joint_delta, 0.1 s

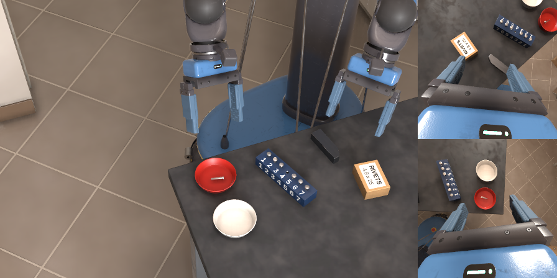R joints -26 13 99 8 -76 139, 563 56 138, 46 38 -80, 85 -43 29, 94. L joints 18 -25 131 9 -74 163, 390 279 100, 55 2 -84, 2 -100 -1, 94. Torso joints 737. Camera 1290 502 1171, -52 -33 -79, -52 85 -1

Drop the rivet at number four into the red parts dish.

done
